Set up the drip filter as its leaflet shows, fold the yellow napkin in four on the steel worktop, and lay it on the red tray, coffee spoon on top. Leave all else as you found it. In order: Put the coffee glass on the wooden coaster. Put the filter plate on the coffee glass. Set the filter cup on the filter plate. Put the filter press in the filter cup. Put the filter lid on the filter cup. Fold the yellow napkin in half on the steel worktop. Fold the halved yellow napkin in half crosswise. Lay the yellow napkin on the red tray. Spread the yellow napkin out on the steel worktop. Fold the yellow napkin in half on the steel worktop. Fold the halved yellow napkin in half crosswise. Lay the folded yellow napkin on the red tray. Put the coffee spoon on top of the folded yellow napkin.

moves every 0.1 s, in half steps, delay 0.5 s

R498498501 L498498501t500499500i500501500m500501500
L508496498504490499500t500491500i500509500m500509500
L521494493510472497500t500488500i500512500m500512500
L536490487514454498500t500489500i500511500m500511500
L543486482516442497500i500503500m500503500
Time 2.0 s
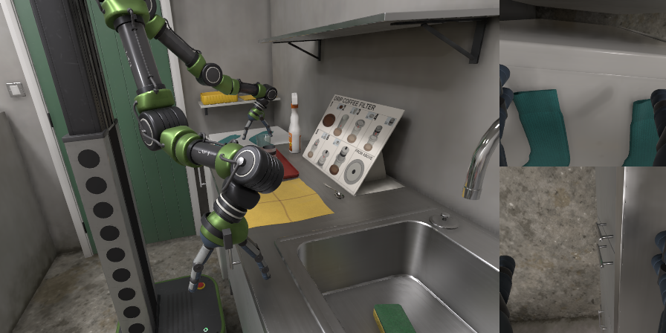C521 R486607362500600500597500524126t500425646i512574647m488574647e444543429 L507607629500600500403500476126t500575645i512426647m488426647e455521591

L543484478516434497500t500490501i500508501m500508501
L540484473514428498500t500497500i500503500m500503500
L535482470510426499500t500497499i500504499m500504499
L527482466504426501500t500493500i500504500m500504500
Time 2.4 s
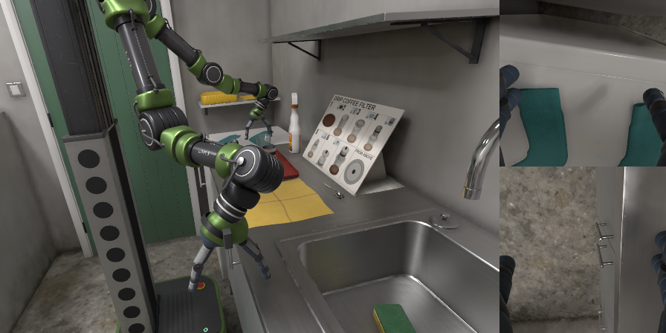C521 R486607362500600500597500524126t500425646i512574647m488574647e444543429 L509606628501600503405502468113t500566646i512436647m488436647e455521591

L522482464500426500500t500477500i500516501m500516501
L519482460496426501500t500501500i500499500m500499500
L517480455492426501500t500508499i500496499m500496499
L514480452489426499500i500492499m500492499
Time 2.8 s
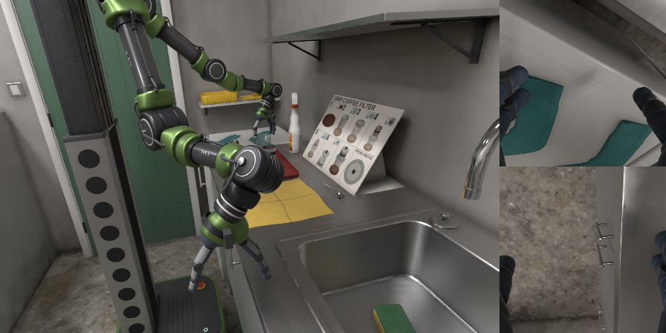C521 R486607362500600500597500524126t500425646i512574647m488574647e444543429 L518604624498599513427507432099t500558646i512442647m488442647e460517590

L510478446485428499500
L509474443481428500500
L505470436479430498500
L499464425478430497500
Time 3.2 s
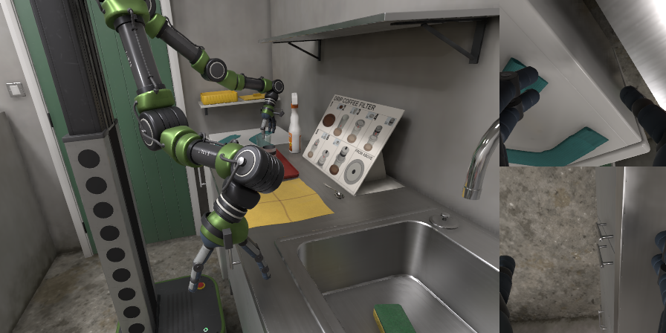C521 R486607362500600500597500524126t500425646i512574647m488574647e444543429 L522601618493599510461506408089t500552646i512447647m488447647e460517589

L486460410481432493500
L475454395487436492500
L461456384496442493500
L454460380507448496500
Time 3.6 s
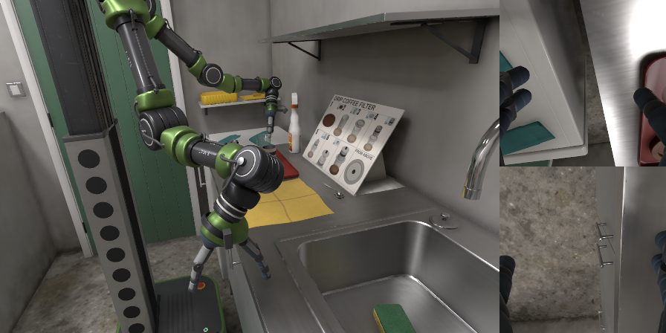C521 R486607362500600500597500524126t500425646i512574647m488574647e444543429 L524598609491600500496499400098t500558645i512443647m488443647e456522588

L454468395516458499500
L461478416521468500500
L474486445518478498500
hold
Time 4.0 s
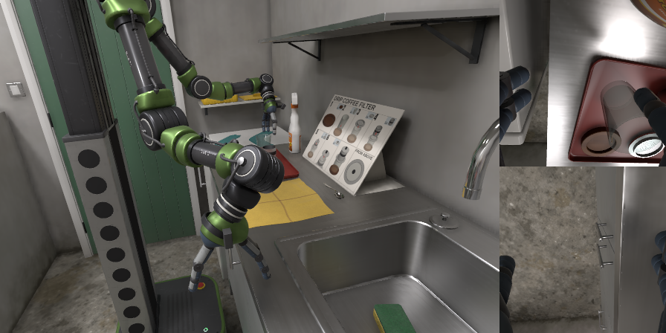C521 R486607362500600500597500524126t500425646i512574647m488574647e444543429 L522591594497599488533490406098t500558645i512443647m488443647e443533580

hold
hold
hold
hold
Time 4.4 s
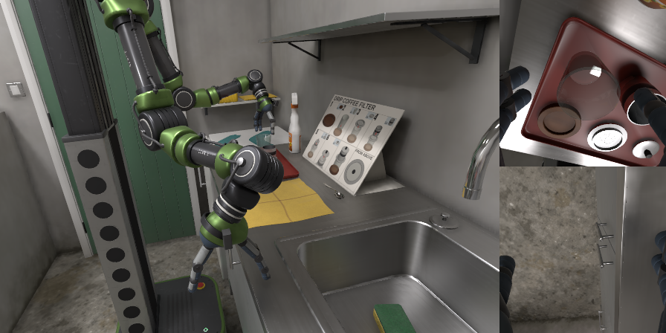C521 R486607362500600500597500524126t500425646i512574647m488574647e444543429 L515586577500600498555498417098t500558645i512443647m488443647e424544565

hold
hold
L496500501
L494500502
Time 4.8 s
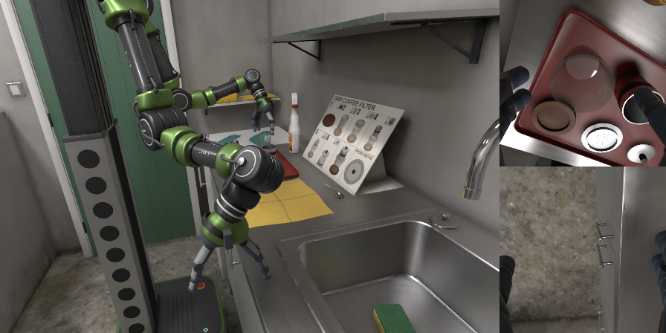C521 R486607362500600500597500524126t500425646i512574647m488574647e444543429 L515586576501600500557500418098t500558645i512443647m488443647e423544564

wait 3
L496512495501500502500t500494500i500504500m500504500
L494528489
L494544489t500494500i500505500m500505500
L496550493t500494500i500505500m500505500
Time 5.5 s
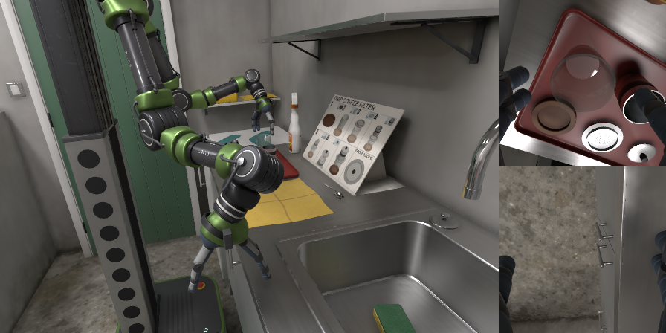C521 R486607362500600500597500524126t500425646i512574647m488574647e444543429 L514586576501600500557500418098t500558645i512443647m488443647e423544564

L497550497t500494500i500505500m500505500
L497544499t500494500i500505500m500505500
L498530501t500494500i500505500m500505500
Lt500495500i500505500m500505500
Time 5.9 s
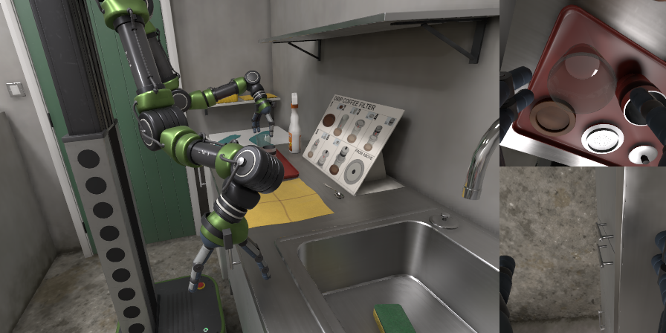C521 R486607362500600500597500524126t500425646i512574647m488574647e444543429 L514589575500600500557500418090t500553645i512446647m488446647e422544564

Lt500495500i500505500m500505500
Lt500495500i500505500m500505500
L496500501t500495500i500505500m500505500
Lt500495500i500505500m500505500
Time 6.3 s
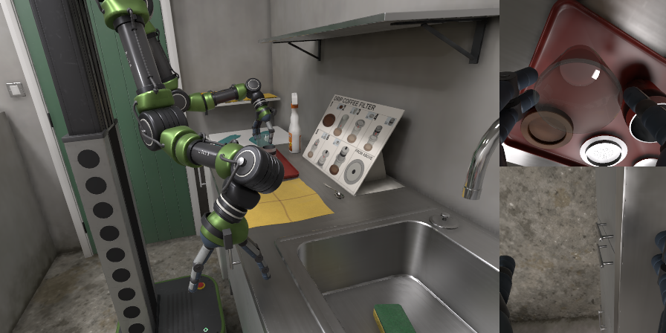C521 R486607362500600500597500524126t500425646i512574647m488574647e444543429 L514597574500600500557500418077t500546645i512452647m488452647e421545563

Lt500495500i500505500m500505500
Lt500500501i500499500m500505500
Lt500496500i500503500m500502500
Lt500492499i500506500m500505500
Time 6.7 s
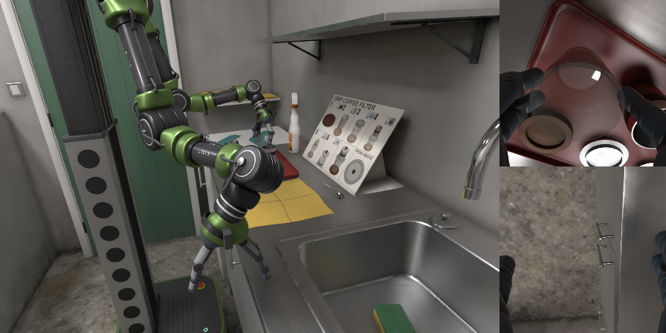C521 R486607362500600500597500524126t500425646i512574647m488574647e444543429 L514598574500600500557500418065t500540645i512458647m488458647e421545563

Lt500487498i500509499m500508499
L498496501
L498486501t500488498i500510499m500510499
L494472500500498500500
L473460496500492500500
L449456491500488500500
L415466483500482500500
L390478478500478500500
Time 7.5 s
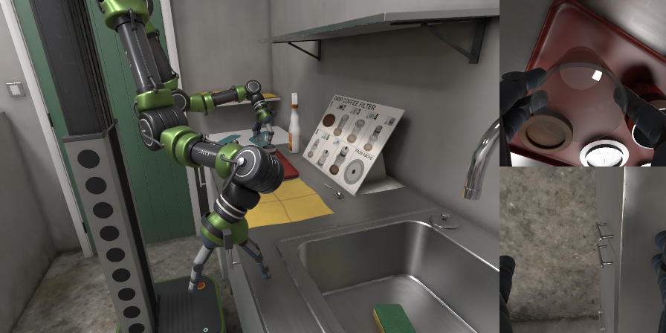C521 R486607362500600500597500524126t500425646i512574647m488574647e444543429 L514598574500600500557500418060t500537645i512460647m488460647e421545563

L378490474500478500500
L381496475498480501500
L401500479498484501500
L426500486500488500500
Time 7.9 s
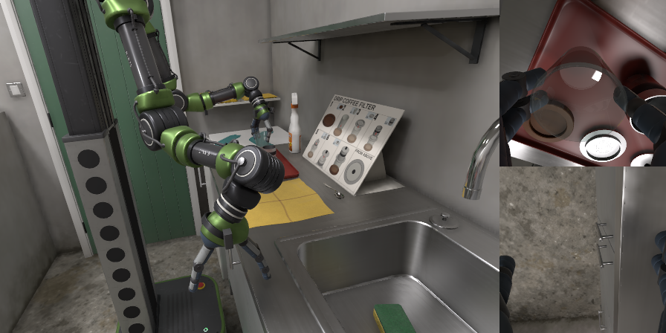C521 R486607362500600500597500524126t500425646i512574647m488574647e444543429 L511593573500600500560500420060t500537645i512460647m488460647e418545562

L457500491
hold
L491500499
hold
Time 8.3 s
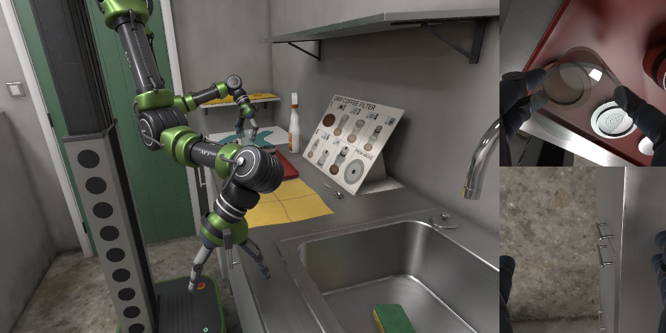C521 R486607362500600500597500524126t500425646i512574647m488574647e444543429 L493591569500600500569500427060t500537645i512460647m488460647e399548557

hold
L496498501
L496504501
L496516501
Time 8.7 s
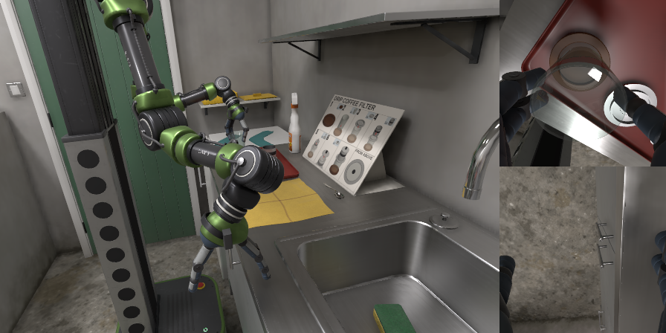C521 R486607362500600500597500524126t500425646i512574647m488574647e444543429 L484591567500600500572500431060t500537645i512460647m488460647e389547554

L496526501
L497530503
L497526503
L496516501
hold
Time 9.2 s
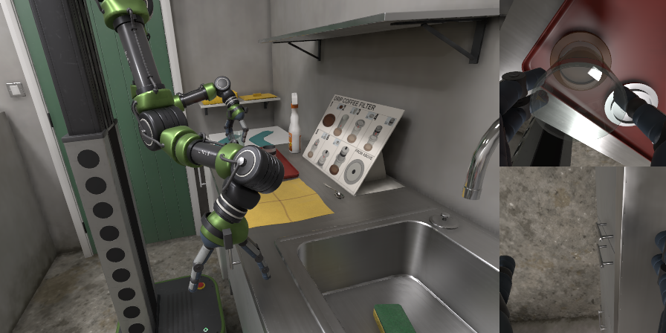C521 R486607362500600500597500524126t500425646i512574647m488574647e444543429 L483591567500600500572500431060t500537645i512460647m488460647e389547553

hold
hold
Lt500491498i500507499m500507499
Lt500497500i500503500m500502500
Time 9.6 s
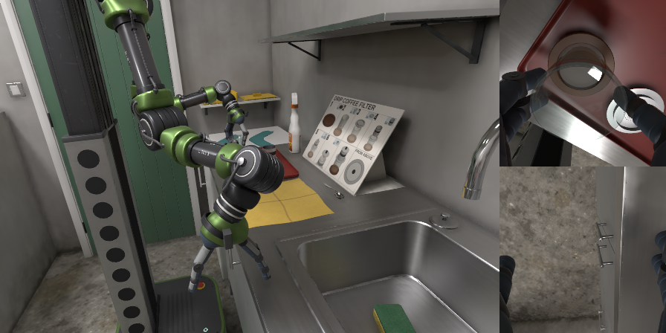C521 R486607362500600500597500524126t500425646i512574647m488574647e444543429 L483596567500600500572500431060t500537645i512460647m488460647e388547553

Lt500501500i500499500m500499500
Lt500502500i500498500m500498500
Lt500503500i500497500m500497500
Lt500504500i500496500m500496500
Lt500514500i500488500m500488500
Lt500521500i500481500m500481500
Li500485500m500485500
Li500492499
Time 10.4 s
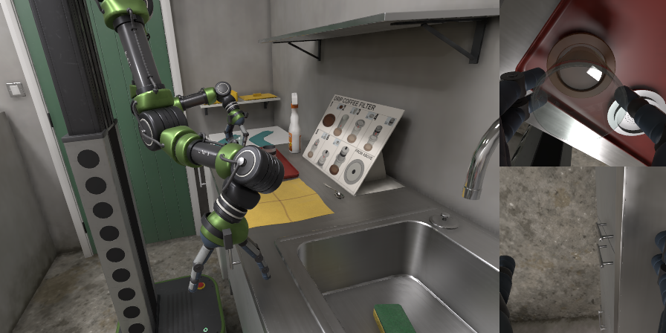C521 R486607362500600500597500524126t500425646i512574647m488574647e444543429 L483597567500600500572500431066t500540645i512457647m488458647e388547553

hold
hold
L499496503
L499480503
L499458498
